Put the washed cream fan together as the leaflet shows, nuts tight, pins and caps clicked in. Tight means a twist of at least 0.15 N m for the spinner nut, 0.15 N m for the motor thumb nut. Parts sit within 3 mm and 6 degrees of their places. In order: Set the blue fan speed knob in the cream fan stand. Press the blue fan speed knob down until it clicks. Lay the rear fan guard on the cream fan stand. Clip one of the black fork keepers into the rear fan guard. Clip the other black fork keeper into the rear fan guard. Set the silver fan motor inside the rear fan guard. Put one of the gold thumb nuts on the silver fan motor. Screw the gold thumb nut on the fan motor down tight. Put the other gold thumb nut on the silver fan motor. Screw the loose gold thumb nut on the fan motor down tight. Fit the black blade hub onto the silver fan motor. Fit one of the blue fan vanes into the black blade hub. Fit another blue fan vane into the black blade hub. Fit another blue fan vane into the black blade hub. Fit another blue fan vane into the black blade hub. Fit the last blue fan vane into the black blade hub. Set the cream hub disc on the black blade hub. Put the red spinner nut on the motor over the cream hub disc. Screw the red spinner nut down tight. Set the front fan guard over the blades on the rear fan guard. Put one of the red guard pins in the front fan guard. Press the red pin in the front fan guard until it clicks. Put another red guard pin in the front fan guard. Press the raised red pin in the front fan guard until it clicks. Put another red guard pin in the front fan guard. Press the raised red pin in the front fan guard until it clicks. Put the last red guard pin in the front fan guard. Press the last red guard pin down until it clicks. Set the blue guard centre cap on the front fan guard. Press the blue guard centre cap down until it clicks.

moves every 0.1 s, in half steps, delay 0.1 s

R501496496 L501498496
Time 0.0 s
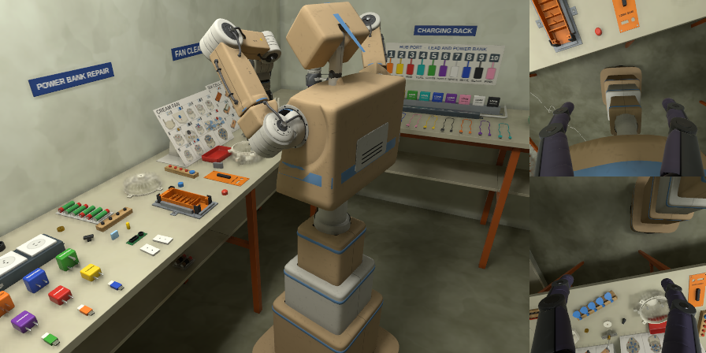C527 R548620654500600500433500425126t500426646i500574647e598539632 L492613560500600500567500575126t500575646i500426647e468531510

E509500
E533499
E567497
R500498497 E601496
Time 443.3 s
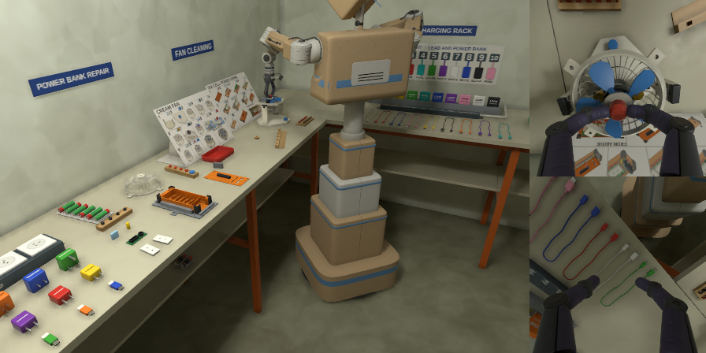C527 R650636792500600500404500473052t500465646i500534647e699546787 L500648800500600500456500410019t500519630i500483630e503558748

L500498494500586500500e511502503
L502498496500586500500e510512505
L502498496500588500500
L502498496500586500500e505506506
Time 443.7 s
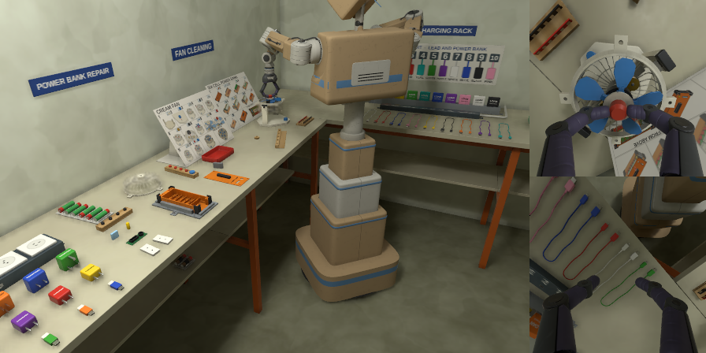C527 R650636792500600500404500473052t500465646i500534647e699546787 L500648800500600500408500460019t500519630i500483630e503558747

L502498496500588500500
L502498496500588500500e513508505
L500498497500588500500
L502498496500586500500e510506505
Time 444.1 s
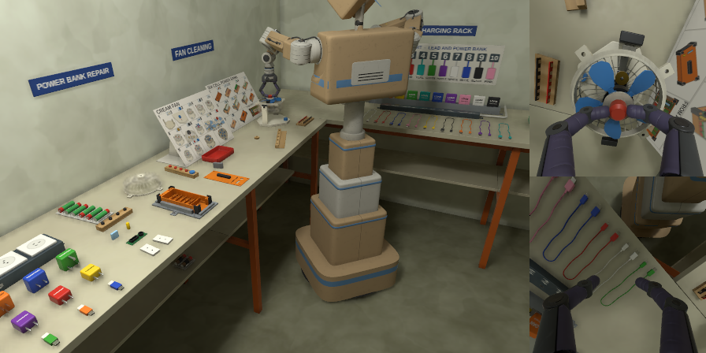C527 R650636792500600500404500473052t500465646i500534647e698546787 L500648800500600500401500514019t500519630i500483630e503558748

L502498496501590501500e506506503
L502498496501588501500
L502498496500588500500e505508506
L502498496500588500500
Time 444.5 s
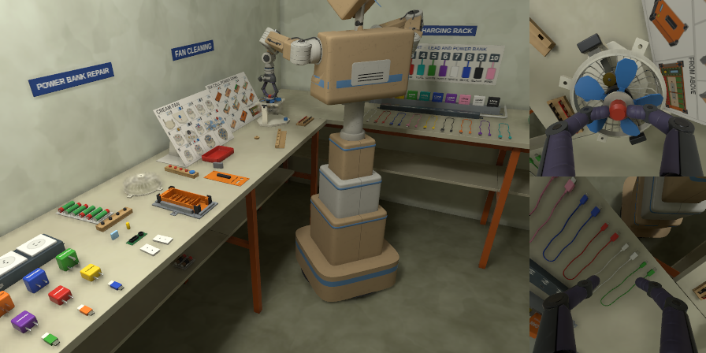C527 R650636792500600500404500473052t500465646i500534647e699546787 L500648800500600500433500575019t500519630i500483630e503558747

L502498496500588500500e510508505
L502498496500588500500
L502498496500586500500e505508506
L502498496501588501500
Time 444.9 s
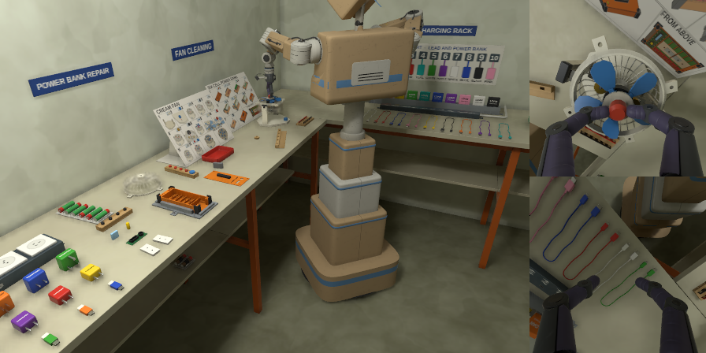C527 R650636792500600500404500473052t500465646i500534647e699546787 L500648800500600500482500598019t500519629i500483630e503558748

L500498494500588500500e507508505
L500498494500588500500
L502498496500586500500e505510506
L500498497500586500500
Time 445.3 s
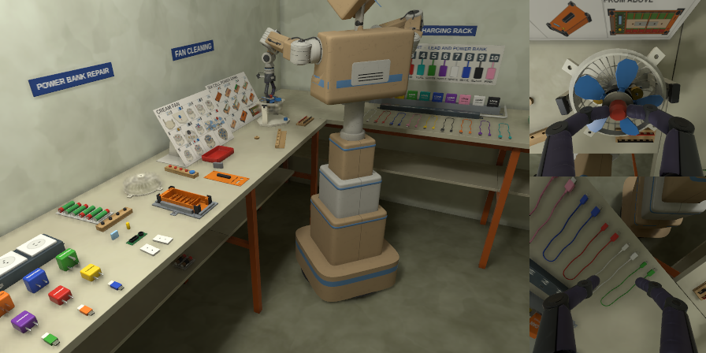C527 R650636792500600500404500473052t500465646i500534647e699546787 L500648800500600500551500586019t500519630i500483630e503558748

L499498496500588500500e505508506
L500498494500590500500
L500498494501586499500
L503496494501578499500
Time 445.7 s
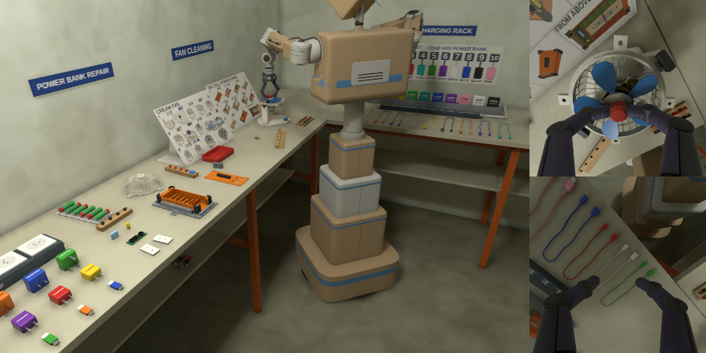C527 R650636792500600500404500473052t500465646i500534647e699546787 L500648800500600499591501540018t500518630i500483630e504558748

L502496493500482500500
hold
L500496494
hold
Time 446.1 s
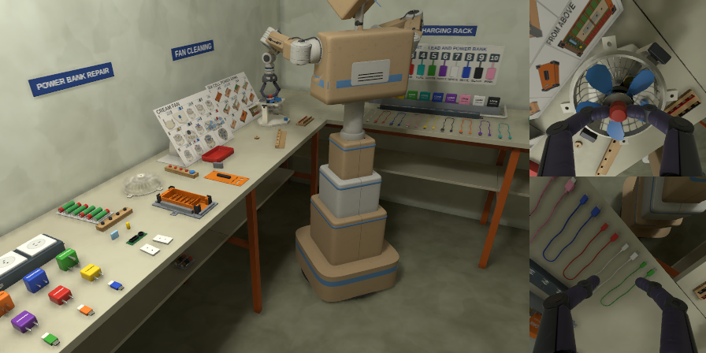C527 R650636792500600500404500473052t500465646i500534647e699546787 L500648800499600499595501533018t500519630i500484630e504558748

hold
L502496496501516499500
L502496496501532499500
L500496494501538499500
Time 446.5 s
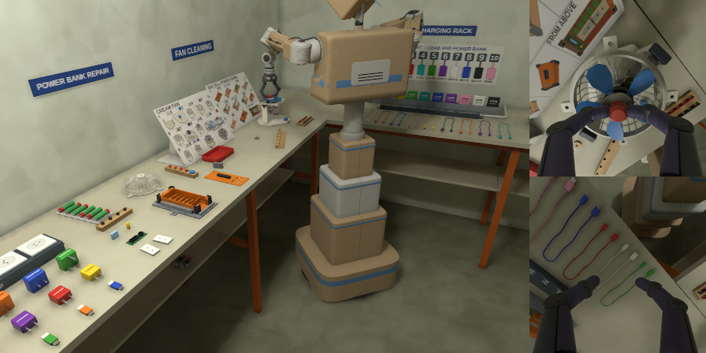C527 R650636792500600500404500473052t500465646i500534647e699546787 L500648800500600499596501529018t500518630i500484630e504558748

L502496496501536499500
L502496496501524499500
hold
hold
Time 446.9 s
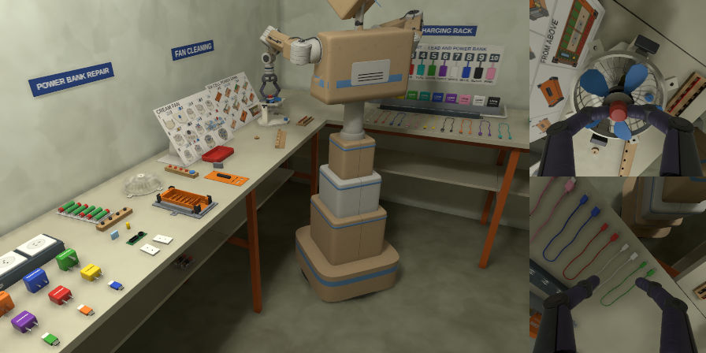C527 R650636792500600500404500473052t500465646i500534647e699546787 L500648800500600500600500506018t500518630i500484630e504556748

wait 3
L503496497
hold
hold
L502494496
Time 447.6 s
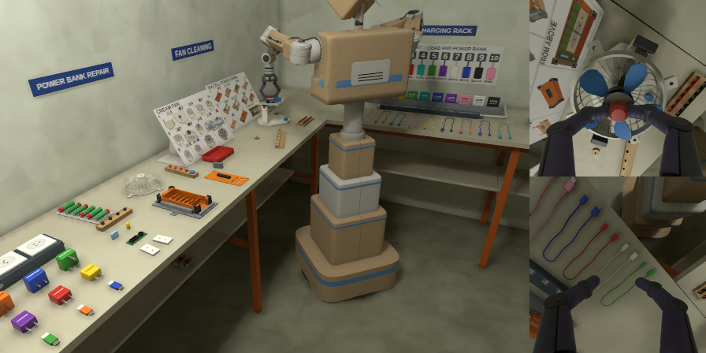C527 R650636792500600500404500473052t500465646i500534647e699546787 L500648800500600500600500506018t500518630i500484630e504556748

hold
L502494496500498500500
L502496496501488499500
L502496496501484499500
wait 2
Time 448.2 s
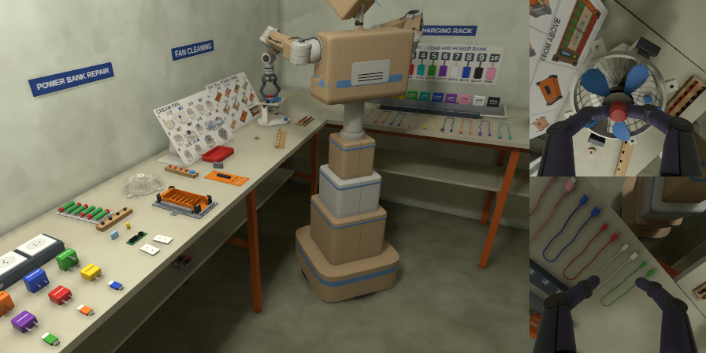C527 R650636792500600500404500473052t500465646i500534647e699546787 L500648800500600500599500513018t500518630i500484630e503557747

L502496496500478500500
L502496496500458500500
L503496494500446500500
L503496494500444500500
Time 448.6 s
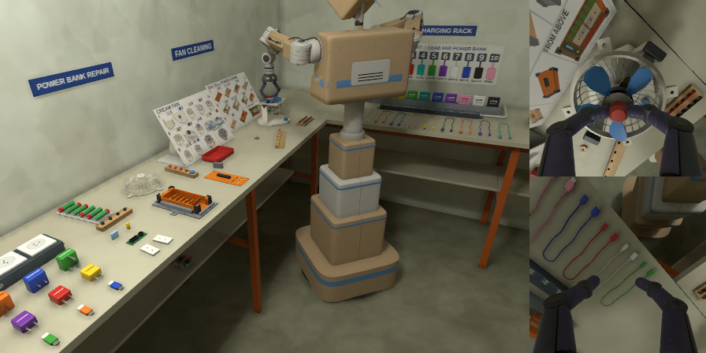C527 R650636792500600500404500473052t500465646i500534647e699546787 L500648800500600500596500527018t500518630i500484630e503557748

L503496494500444500500
L502496496501446499500
L502496496501448499500
L502496496500446500500
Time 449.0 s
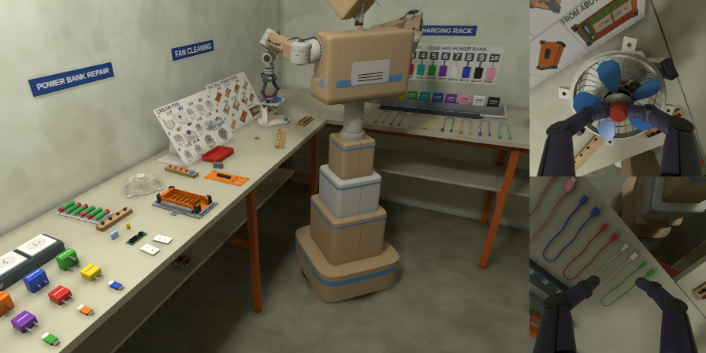C527 R650636792500600500404500473052t500465646i500534647e699546787 L500648800500600500579500561018t500518630i500483630e503559748

L503494497500444500500
L504494496500446500500
L503496497501446499500
L502496496501450499500
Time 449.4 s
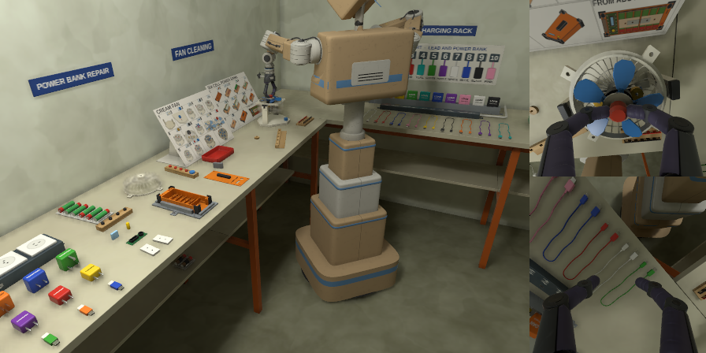C527 R650636792500600500404500473052t500465646i500534647e699546787 L500648800500600500554500584018t500518630i500483630e503561748

L502496496500468500500
hold
hold
L503496497503484500500
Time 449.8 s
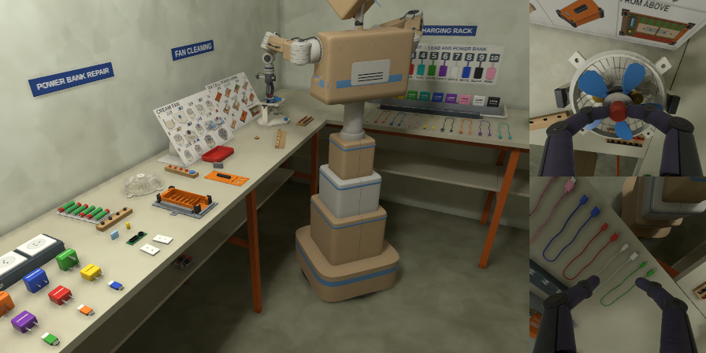C527 R650636792500600500404500473052t500465646i500534647e699546787 L500648800500600499528501596018t500518630i500483630e504562748

L503496497503466500500
L502496496501458499500e500496503
L503496497501460499500
L501494499501474499500
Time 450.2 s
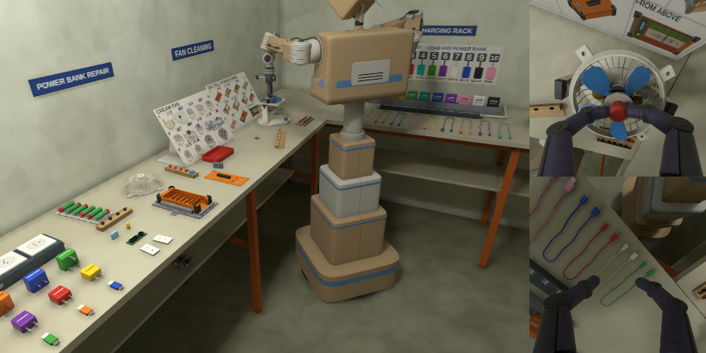C527 R650636792500600500404500473052t500465646i500534647e699546787 L500648800500600500509500600018t500518630i500483630e503562748

hold
hold
hold
L502496496500500500500
hold
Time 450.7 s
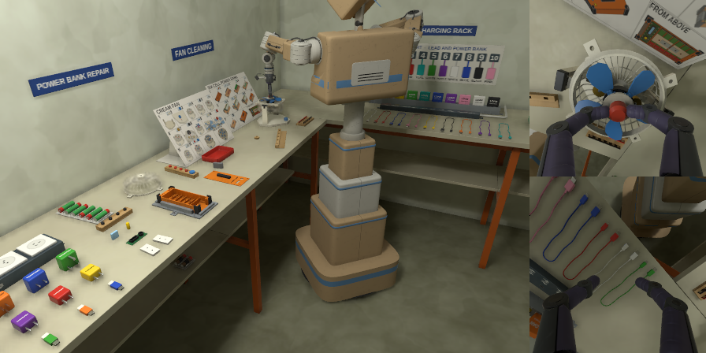C527 R650636792500600500404500473052t500465646i500534647e699546787 L500648800500600500497500600018t500518630i500483630e503562748

hold
L502496496
L502496496500500500500
hold
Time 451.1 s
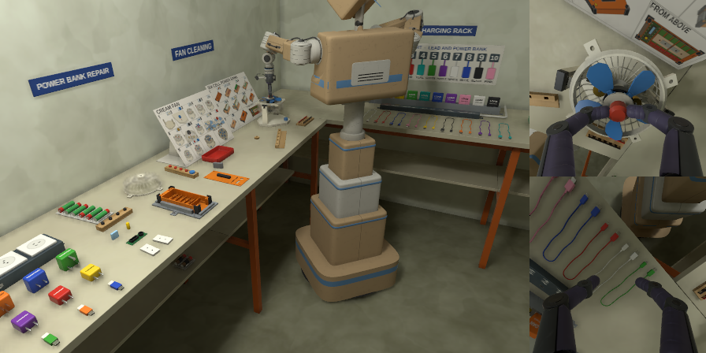C527 R650636792500600500404500473052t500465646i500534647e699546787 L500648800500600500496500600018t500518630i500483630e503562748

hold
hold
Lt500487492i500521487
L502496496503500500500t500496498i500507497
L503494497t500501500i500499500
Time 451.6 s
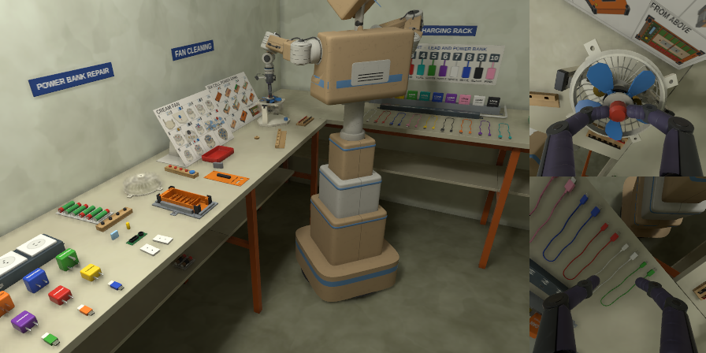C527 R650636792500600500404500473052t500465646i500534647e699546787 L500648800500600499496501600018t500518630i500483630e504562748

L503494497503502500500t500504500i500497500
Lt500506500i500495500
Lt500506500i500494499
L500498494t500503500
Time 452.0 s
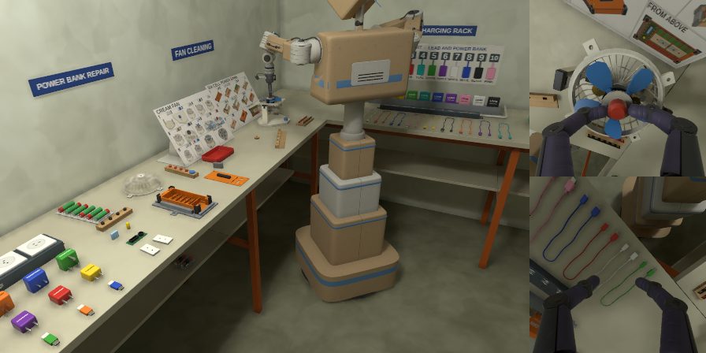C527 R650636792500600500404500473052t500465646i500534647e699546787 L500648800500600501497499600027t500523630i500479631e502562747

Li500498500
Lt500499500
hold
L500494494
L500480494500508500500
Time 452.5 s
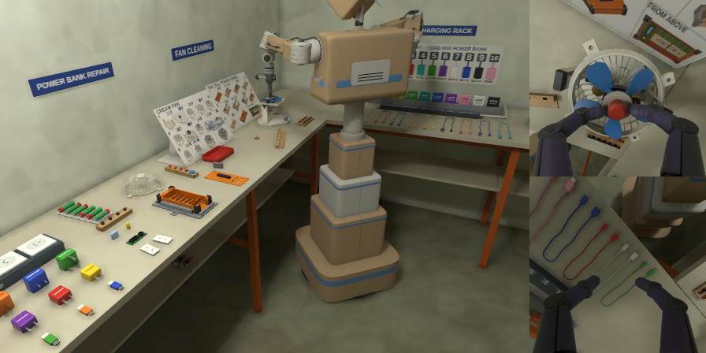C527 R650636792500600500404500473052t500465646i500534647e699546787 L500648800500600501497499600032t500524630i500476631e502562747

L502468493500524500500t500507500i500493500
L505474493500554503500t500511505i500485509
L505488493500572503500t500513509
L503496494500552500500t500509508
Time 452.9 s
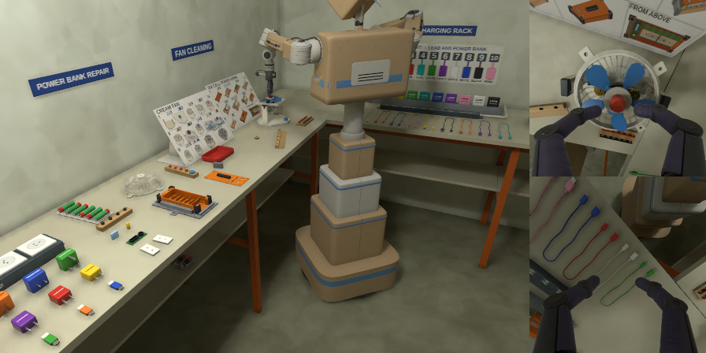C527 R650636792500600500404500473052t500465646i500534647e699546787 L500643800499600501524499597048t500532633i500467635e502558747

hold
L499498496500502500500
hold
hold
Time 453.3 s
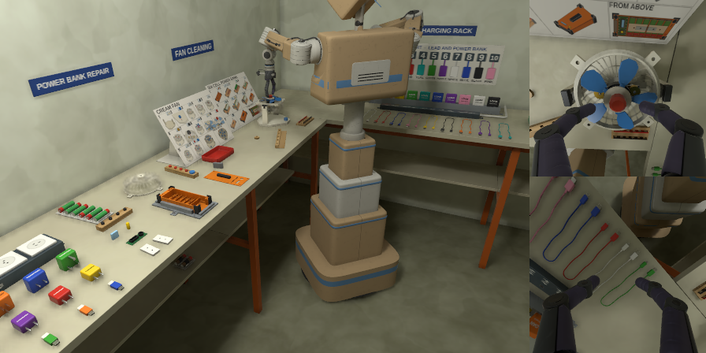C527 R650636792500600500404500473052t500465646i500534647e699546787 L500643800500600501538499592061t500538639i500461640e502557747

hold
Lt500501500
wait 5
L500498494
hold
hold
hold
L500500494
hold
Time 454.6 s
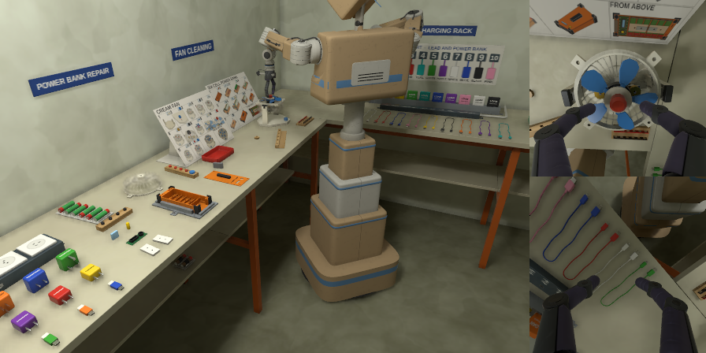C527 R650636792500600500404500473052t500465646i500534647e699546787 L500644800500600501538500593062t500539639i500461640e502557747

L502502496
L502502496
L500504494
L499502496
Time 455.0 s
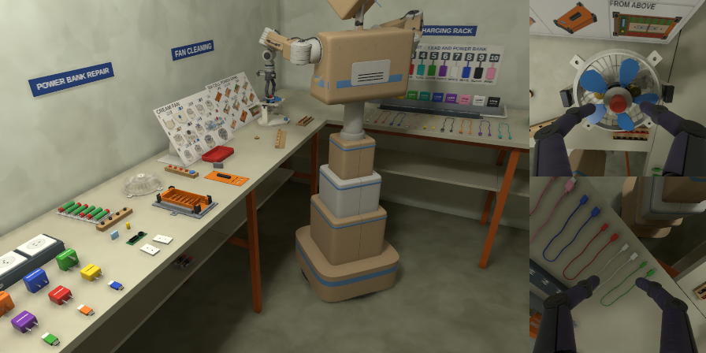C527 R650636792500600500404500473052t500465646i500534647e699546787 L501644800500600501538500593062t500539639i500461640e502558747

L499502496
L502502496
L502504496
L502504496
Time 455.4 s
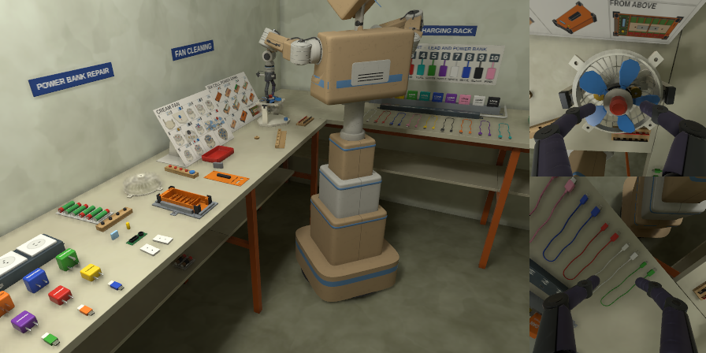C527 R650636792500600500404500473052t500465646i500534647e699546787 L500645800500600501538500593062t500539639i500461640e502558747

L500504494
L500502494
L500502494
L502502496
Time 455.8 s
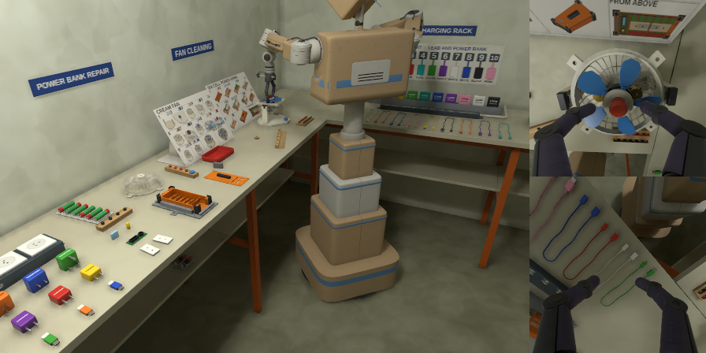C527 R650636792500600500404500473052t500465646i500534647e699546787 L500647800500600501538500593062t500539639i500461640e502559747

L502504496
hold
L500504494
L500496494
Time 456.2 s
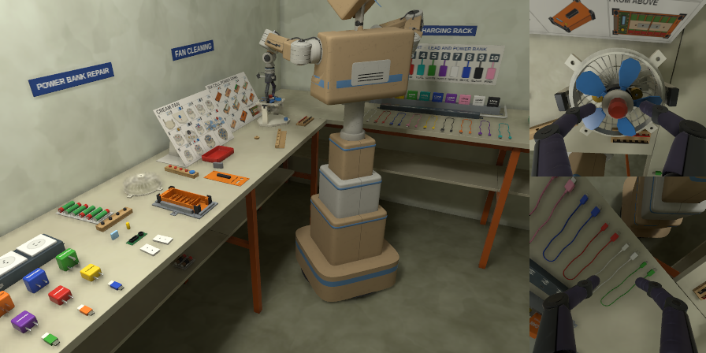C527 R650636792500600500404500473052t500465646i500534647e699546787 L501648800500600501538499592061t500539639i500461640e502560747

L500496494
hold
hold
hold
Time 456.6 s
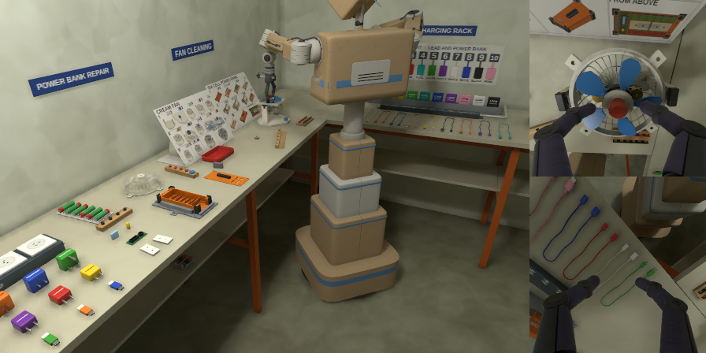C527 R650636792500600500404500473052t500465646i500534647e699546787 L500647800500600501538499593062t500539639i500461640e502560747

hold
L500498494499492499500
L500498494499486499500
L499498496500482500500t500500501
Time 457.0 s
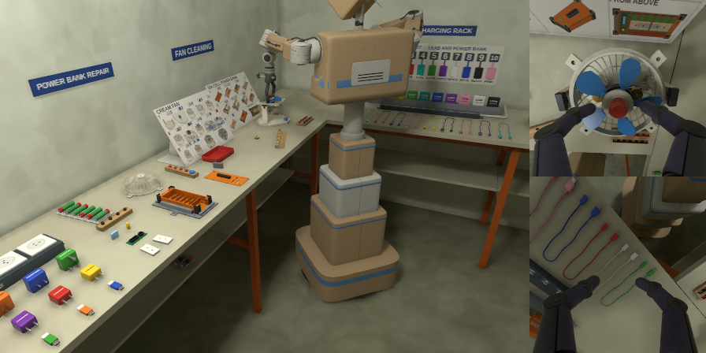C527 R650636792500600500404500473052t500465646i500534647e699546787 L500647800500600501538499593062t500539639i500461640e502560747

L499498496500482500500
L500496494500488500500
L500492494t500498498i500506492
L500482494t500489491i500512491
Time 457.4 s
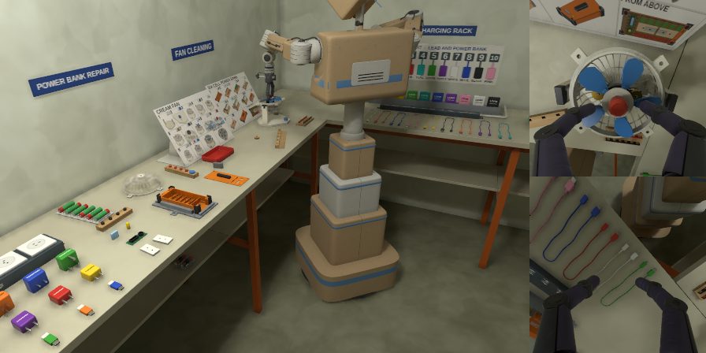C527 R650636792500600500404500473052t500465646i500534647e699546787 L501647800500600500526500597062t500539640i500461640e502560747

L500474494t500489490i500512492
L502480496i500510497
Lt500497497i500505499
L500496494i500503500
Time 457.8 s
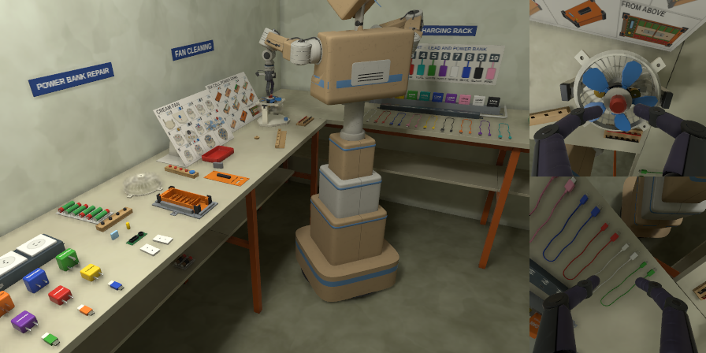C527 R650636792500600500404500473052t500465646i500534647e699546787 L500644800500600500525499597040t500529631i500472631e502558747

Lt500497500
Lt500504503i500504499
Lt500497500i500501500
hold
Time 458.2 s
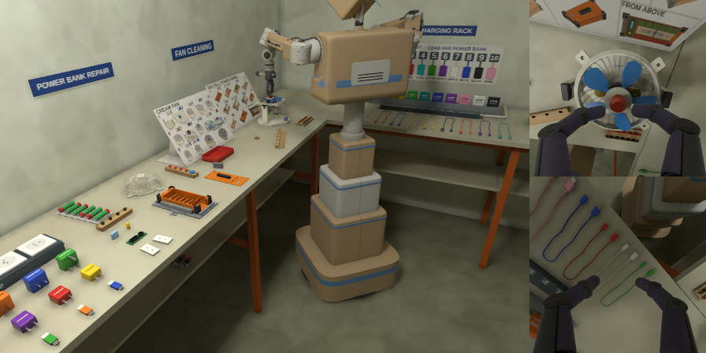C527 R650636792500600500404500473052t500465646i500534647e699546787 L500644800500600500525500597034t500527631i500476631e502558747

Li500499500
hold
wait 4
L502496496
L502498496500512500500
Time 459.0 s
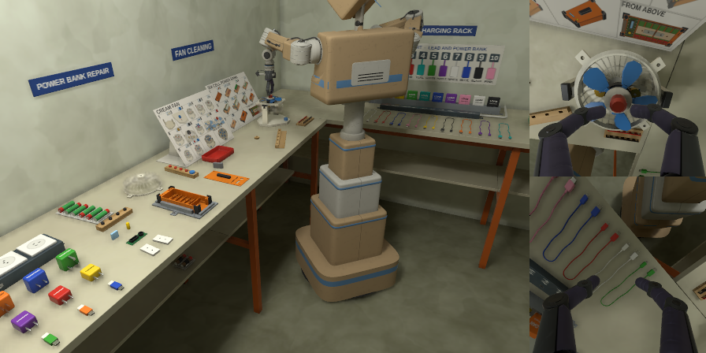C527 R650636792500600500404500473052t500465646i500534647e699546787 L500644800500600500525500597031t500524630i500477631e502558747

L500498494499522501500t500506500i500493500
L500498494499518501500t500511505i500484509
Lt500513509
hold
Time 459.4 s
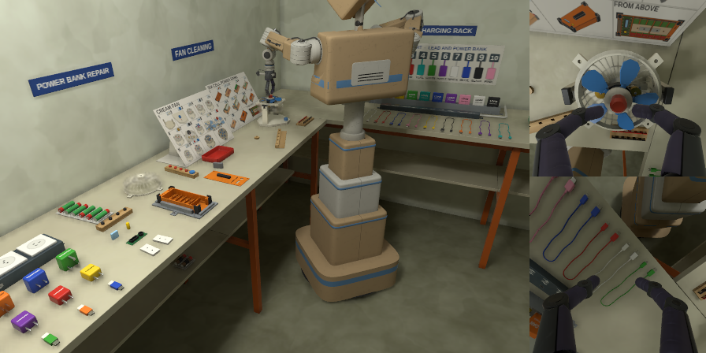C527 R650636792500600500404500473052t500465646i500534647e699546787 L500644800500600499535501594041t500529631i500471632e503558748

hold
Li500499501
hold
hold
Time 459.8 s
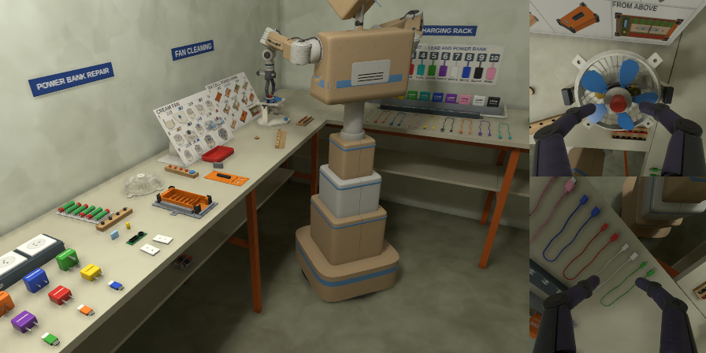C527 R650636792500600500404500473052t500465646i500534647e699546787 L500644800500600499536501593060t500538639i500461639e503558748

hold
Lt500502500
hold
hold
hold
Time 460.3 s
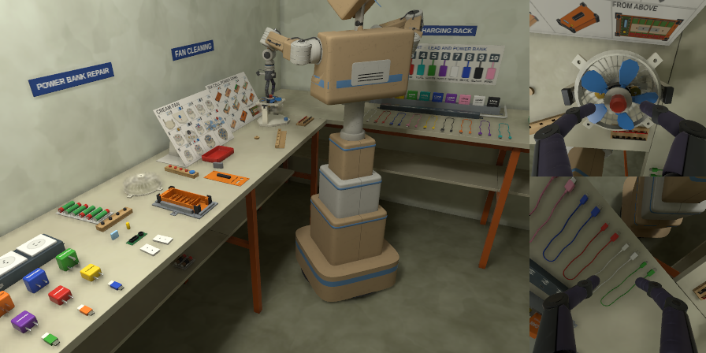C527 R650636792500600500404500473052t500465646i500534647e699546787 L500644800500600499536501593062t500540639i500461640e503558748

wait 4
L500502494
L500504494
L499504496
L500502497
L502504496
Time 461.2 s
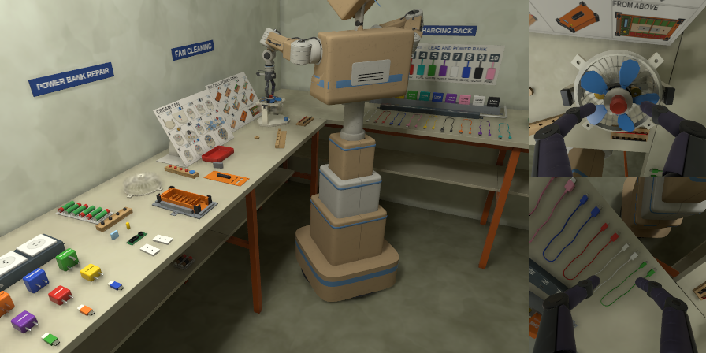C527 R650636792500600500404500473052t500465646i500534647e699546787 L500644800500600499536501593062t500540639i500461640e503558748

L500504494
L500504494503500500500
L500504494
hold
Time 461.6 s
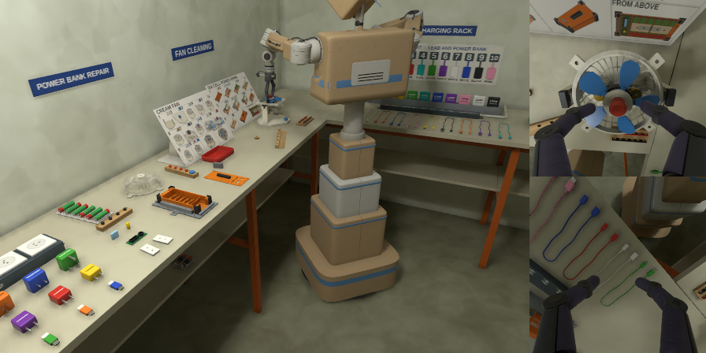C527 R650636792500600500404500473052t500465646i500534647e699546787 L500646800500600500536501593062t500540639i500461640e503559748

L500502494
L502504496
L502504496
L502502496
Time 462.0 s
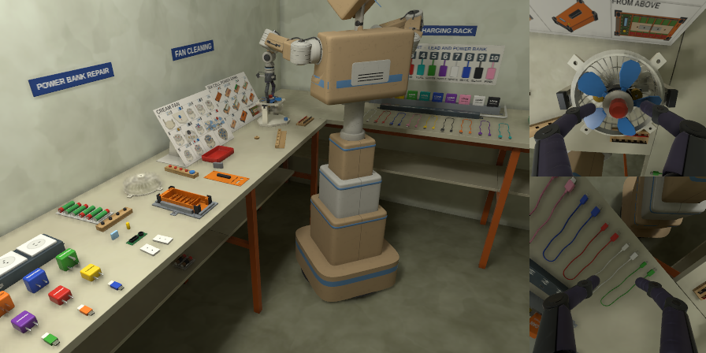C527 R650636792500600500404500473052t500465646i500534647e699546787 L500647800500600500536500593062t500540639i500461640e502559747

L499502496
L500496494
L500496494t500500501
hold
